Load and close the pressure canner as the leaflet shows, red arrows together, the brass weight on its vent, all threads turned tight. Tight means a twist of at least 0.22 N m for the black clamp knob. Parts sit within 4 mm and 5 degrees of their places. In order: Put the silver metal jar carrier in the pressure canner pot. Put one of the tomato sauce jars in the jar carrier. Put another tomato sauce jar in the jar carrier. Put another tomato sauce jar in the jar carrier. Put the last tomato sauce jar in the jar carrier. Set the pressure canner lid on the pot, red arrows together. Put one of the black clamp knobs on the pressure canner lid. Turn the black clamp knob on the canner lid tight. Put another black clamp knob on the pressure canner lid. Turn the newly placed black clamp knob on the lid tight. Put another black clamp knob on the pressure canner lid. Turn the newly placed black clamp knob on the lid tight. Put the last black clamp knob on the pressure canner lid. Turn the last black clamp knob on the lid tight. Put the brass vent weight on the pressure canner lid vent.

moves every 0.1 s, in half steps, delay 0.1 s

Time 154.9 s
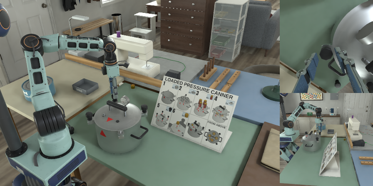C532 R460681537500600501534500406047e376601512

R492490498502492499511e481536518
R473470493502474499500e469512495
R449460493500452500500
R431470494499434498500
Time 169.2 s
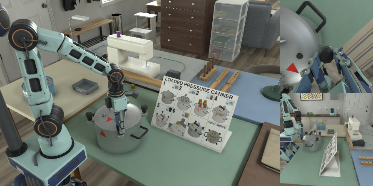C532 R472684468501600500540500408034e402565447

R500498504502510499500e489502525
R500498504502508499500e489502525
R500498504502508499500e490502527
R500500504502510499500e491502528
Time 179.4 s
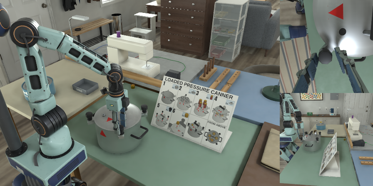C532 R473685469501600501531499595047e400565455

R498500501499392498500
R498500501499390498500
R499500498499394498500
R500500500499392498500
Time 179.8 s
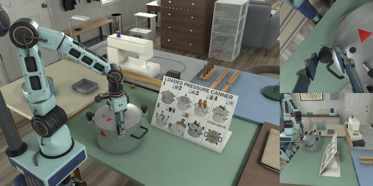C532 R472685469501600501453500588047e401565452

R500500500500390500500
R500500500498392501500e501500502
R500500500499394498500
R500500500499392498500
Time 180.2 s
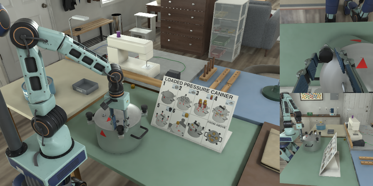C532 R472685468501600500403501526047e401565452

R499500498500392500500
R500500500500392500500
R500500500499392498500
R500500500499392498500
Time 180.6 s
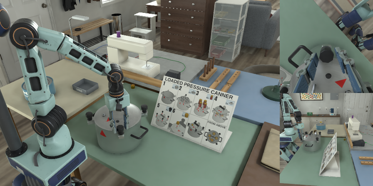C532 R472685468501600501410501457047e401565451

R499500498500392500500
R500500500500404500477
R500500500499442498500
R500500500499478498500
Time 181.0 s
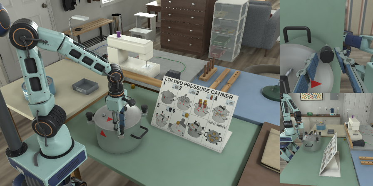C532 R472685468501600501466501406047e402565449

hold
hold
hold
hold
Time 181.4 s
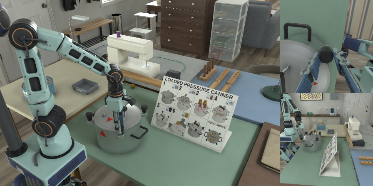C532 R472685468501600500476500403034e401565449

R502500503501544502500
R502500503501588502500
R502500503502606499500
R500500504502610499500e496500509
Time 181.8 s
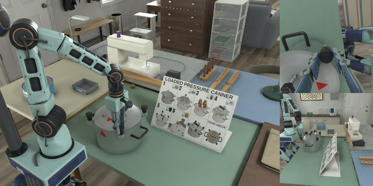C532 R472685468501600500440501420034e402565449

R500500504502610499500
R500500504503608501500
R502500503503608501500
R500500504503608501500
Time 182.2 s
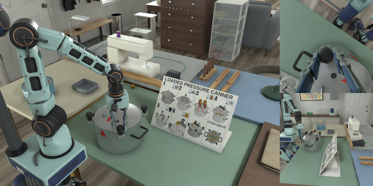C532 R472685468501600500401501486034e401565451

R500500504500610500500
R500500504501608502500e497502511
R499500503503608501500
R499500503503608501500
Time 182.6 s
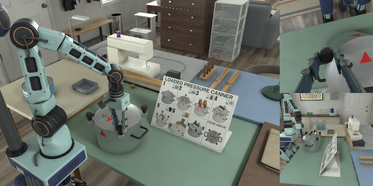C532 R472685468501600500421501561034e401565452

R500500504503610501500
R500500504503608501500
R500500504503608501500
R500500504503608501500
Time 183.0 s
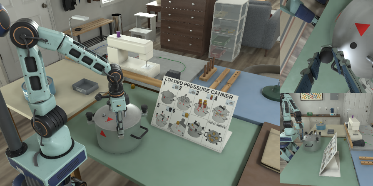C532 R472685468501600499488501599034e401565453

R500500504503608501500e498500513
R500500504503608501500
R500500504503608501500
R500500504503608501500
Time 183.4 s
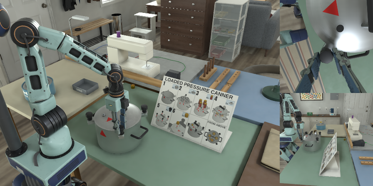C532 R472685468501600499562500578034e401565455

R500500504502608499500
R500500504502608499500e492502521
R500500504503610498500
R500500504502608499500
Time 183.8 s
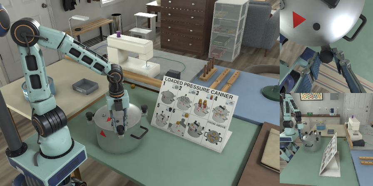C532 R472685468500600500600500510034e400565457

R501500506502608499500e490506531
R501500506502608499500
R501500506502606499500
R501500506502608499500e487514554
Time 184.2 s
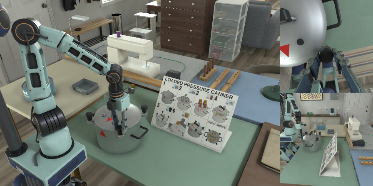C532 R472685468501600500577500436034e399567463

R501500506502608499500e485522574
R501498506502604499500e484542611
R502498508502584499500e487554625
R502498508502564499500e497558613
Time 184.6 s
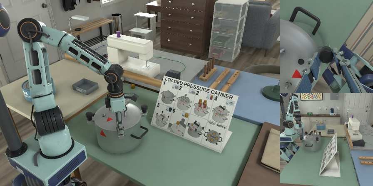C532 R472685467501600500512500401034e396572480

R502498508502544499500e500552588
R502498508502528499500e501542562
R502498508502516499500e500526535
hold
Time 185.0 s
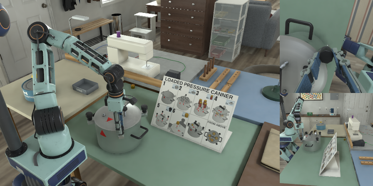C532 R472685467501600500485500401034e396582498

hold
R500500500500500500500
hold
hold
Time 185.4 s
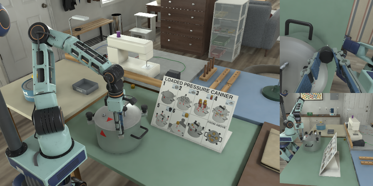C532 R472685467501600500485500401034e396583500

hold
R501500502500500500513
hold
hold
hold
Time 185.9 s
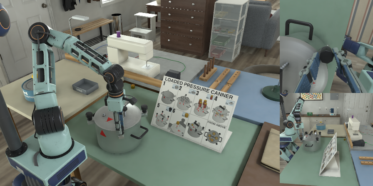C532 R472685468501600500485500401043e396583500

hold
hold
R500482500500504500500e494514517
R504464502500504500509e493524527
R519454512501490502500e504508511
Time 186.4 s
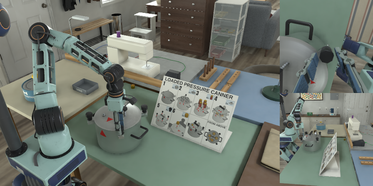C532 R472684467501600500483500401047e395584501

R537452524500472504500e522488487
R556452541500456507500e539476475
R567456558500446507500e551476473
R567460572500440507500
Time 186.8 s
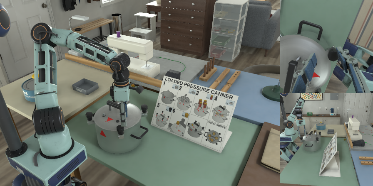C532 R479674473498600500502500400056e399583500

R561468580499436505500
R551476591497432506500
R543482598497430506500
R533492601494428506500
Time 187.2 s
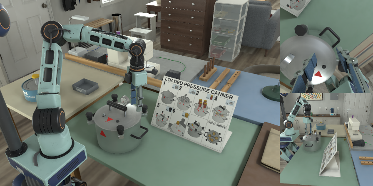C532 R493666490493600496548500412056e411582498

R523500603494426506500
R514508608494424506500
R508512604493422504500e513528530
R500516604492420502500e504526527
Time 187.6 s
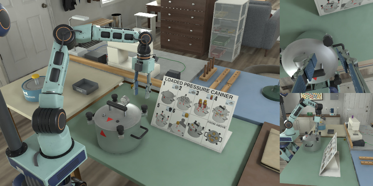C532 R499666513493599486587500451056e418588504

R495522607491420501500e497528530
R490526603492422498500e486534536
R487528600492420498500e475542540
R485530601491418496500
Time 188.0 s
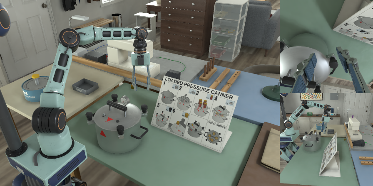C532 R498670536503597477600499510056e418595512

R484532600493420495500
R481534599494420494500e462532529
R480536597493420492500
R479538598494418490500
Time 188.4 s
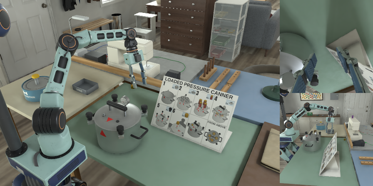C532 R495677557520595477576500565056e412604519

R480538597497420490500
R479540598498420492500e461520513
R478542601498420489500
R475542600501422490500e468518509
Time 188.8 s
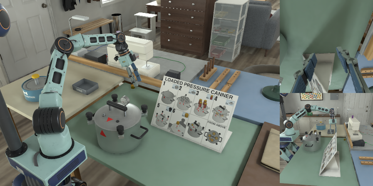C532 R491685579537593491525500597056e404609523

R476542597504424491500e480516509
R479544595504428491500e487520510
R478546596504430491500e495528515
R479548598507430492500e506534518
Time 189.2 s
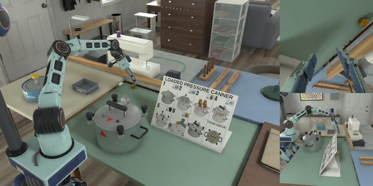C532 R485695601542590514468500595056e399614526

R481548599508432493500e517540518
R485548594507438496500e533546518
R485546590507444496500e542552520
R490542578507456496500e542552517
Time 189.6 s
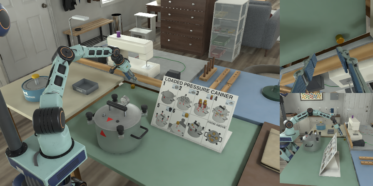C532 R481705622534587536427501568056e403623530

R493538564506466499500e546548512
R497530543504480500500
R502522527
R501510513
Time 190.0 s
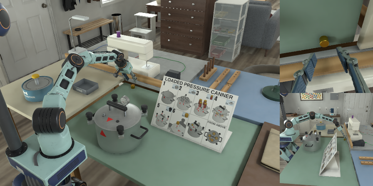C532 R479714636526585546412501547056e412634533

hold
R502498499
hold
R502502499
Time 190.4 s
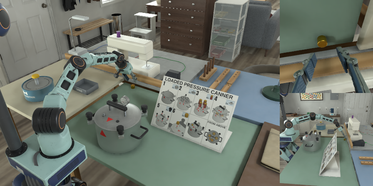C532 R479715637525584547412500547056e413637533

R504514500
R506530499
R508544498
R506548499
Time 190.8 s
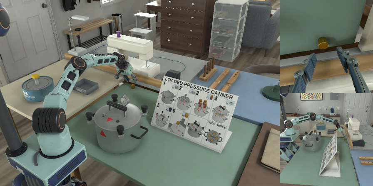C532 R480718637525584547412500547056e414638534

R504540500
R502528499
R500512500
hold
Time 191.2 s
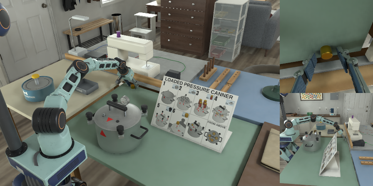C532 R481727637525584547412500547056e415643534

hold
R500500500501500502462
hold
hold
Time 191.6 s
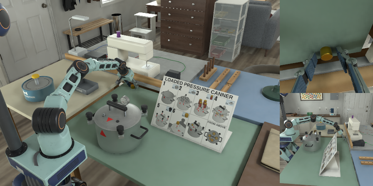C532 R481727637525584548412500547049e415643534

hold
hold
hold
hold
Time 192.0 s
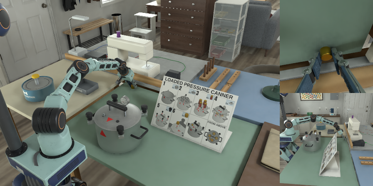C532 R481727637525584548412499547029e415643534

hold
R498486497
R495472487
R488458460500494500500e460438491
R483452431500488500500e441420486
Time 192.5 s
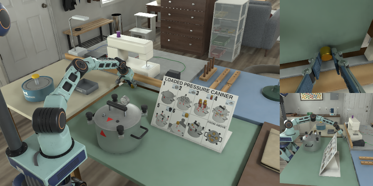C532 R480724636525584548412499547029e414640534

R482446413500482500500e440412477
R485444407497476499500e450422474
R488446405497474499500e459434473
R491446406500474500500e477432469
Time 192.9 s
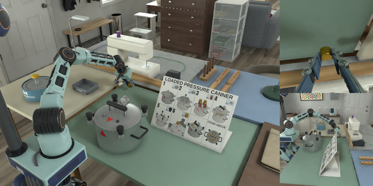C532 R477714619519584551406500535029e402622529

R496444405500472500500
R501442402498470501500
R502444404498468501500
R503444406497468499500
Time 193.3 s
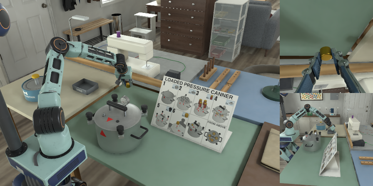C532 R475704601510584554402500518029e400606521

R506444406497468499500
R507444405498470501500
R508442403498470501500e533448449
R510442402498470501500
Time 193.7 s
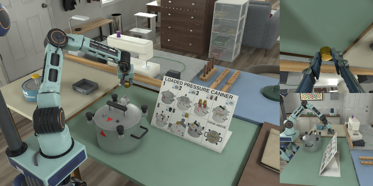C532 R475691578496584554400501492029e404593511

R510442402498470501500
R509446404498472501500
R511446403497474499500
R511444403499476498500
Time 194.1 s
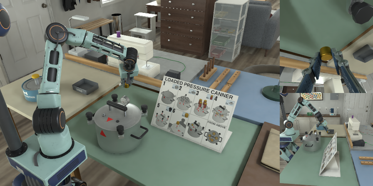C532 R476678557485584552404501471029e410583500

R510444402500480500500
R510448402498486501500
R509450400
R506450399
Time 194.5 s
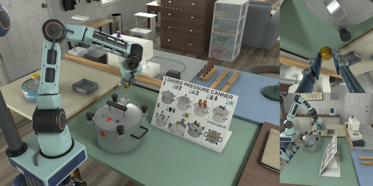C532 R478668539479584550409501458029e412576489

R500454396e497466423
R494462399e493468416
R483474403e486472409
R475486413e478480423
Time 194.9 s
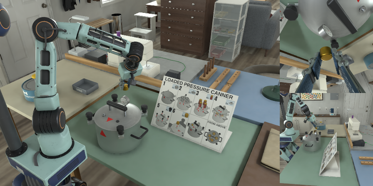C532 R478658516478584549410501457029e411569472

R461506425e467492471
R445526442e450506529
R432540459e444514556
R427552473e446518555
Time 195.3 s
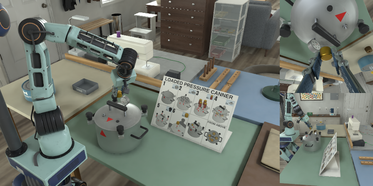C532 R471658501478584549410501457029e403567465

R428560488e455516542
R439560499e468512528
R455550503e481506516
R471538503e494502506
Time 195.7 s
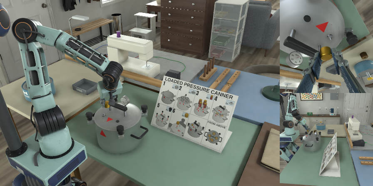C532 R454671497478585548410501457029e393570475

R486526504500500500500e502500499
R496512500
hold
hold
